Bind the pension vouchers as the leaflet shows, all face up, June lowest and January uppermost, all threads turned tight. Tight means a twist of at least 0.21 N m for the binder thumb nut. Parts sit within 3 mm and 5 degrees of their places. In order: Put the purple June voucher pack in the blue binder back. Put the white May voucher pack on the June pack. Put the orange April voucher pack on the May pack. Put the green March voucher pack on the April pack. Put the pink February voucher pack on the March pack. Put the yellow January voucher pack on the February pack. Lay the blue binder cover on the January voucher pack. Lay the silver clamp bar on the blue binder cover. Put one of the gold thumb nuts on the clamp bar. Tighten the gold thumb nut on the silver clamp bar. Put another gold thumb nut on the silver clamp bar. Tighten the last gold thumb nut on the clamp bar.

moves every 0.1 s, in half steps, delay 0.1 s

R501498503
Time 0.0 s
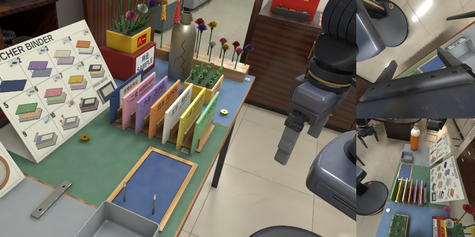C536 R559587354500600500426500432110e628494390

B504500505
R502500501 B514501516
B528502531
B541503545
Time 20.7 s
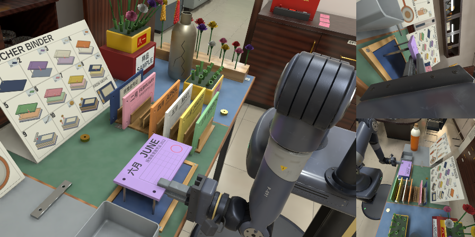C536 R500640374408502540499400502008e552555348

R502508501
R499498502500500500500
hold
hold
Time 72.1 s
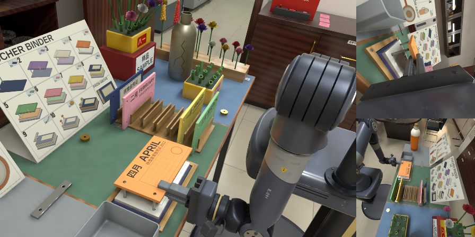C536 R500642374408504540497400502008e553555347

R500504504
R499502502
R500504500
R500506500
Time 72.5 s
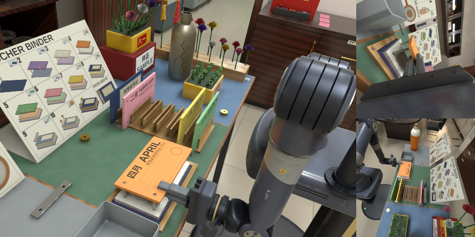C536 R500643374408504540497400502008e552556347

R501508503
R501508503
R500508500
R500508500
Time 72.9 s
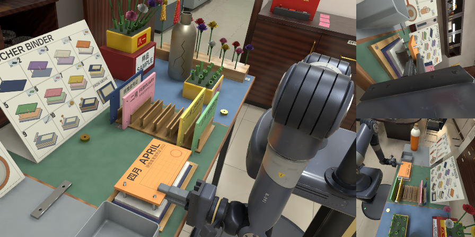C536 R500645374408504540497400502008e552558346

R501510503
R501510503
R499508502
R499508502
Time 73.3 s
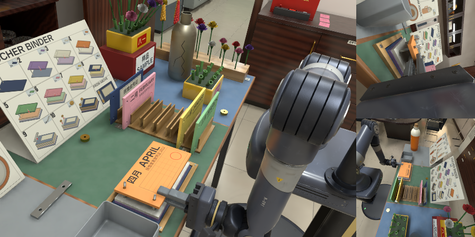C536 R500647374408504540497400502008e552560346

R501508503
R501508503
R500508500
R500510500
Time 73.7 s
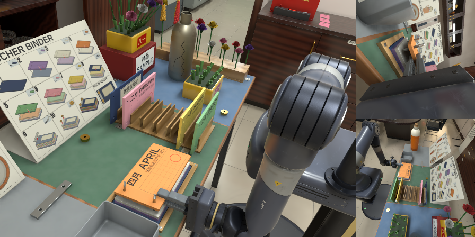C536 R500650374408504540497400502008e551563345

R501508503
hold
hold
hold
R500498500500500500510
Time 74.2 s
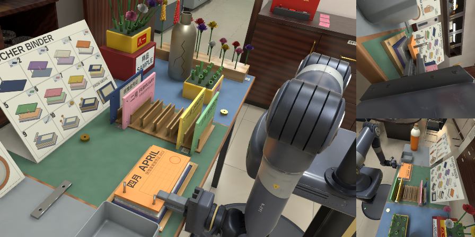C536 R500651374408504540497400502008e551564345

R500498500500500500506
hold
hold
R509500506
